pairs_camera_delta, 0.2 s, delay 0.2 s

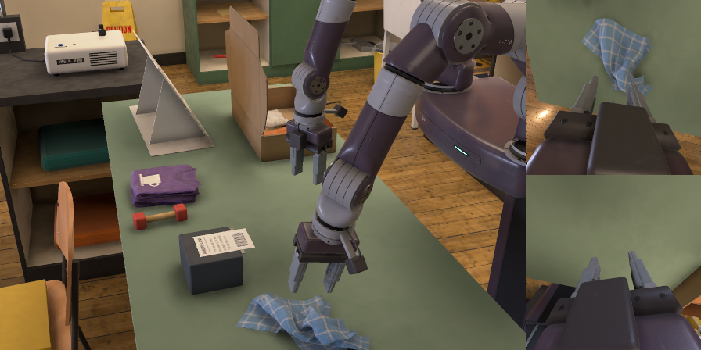R 102 -4 1446, 1 88 48, -71 -33 62, 54. L 85 188 1113, -20 79 58, 96 5 27, 54. Base. Camera 815, -1 -89 -47

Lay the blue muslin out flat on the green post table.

R: position x=+4 y=+46 z=-57 rotation rx=-0.6 ry=-7.9 rz=-4.1 grip=-5 | L: position x=+29 y=+8 z=-6 rotation rx=-0.3 ry=+1.3 rz=-2.5
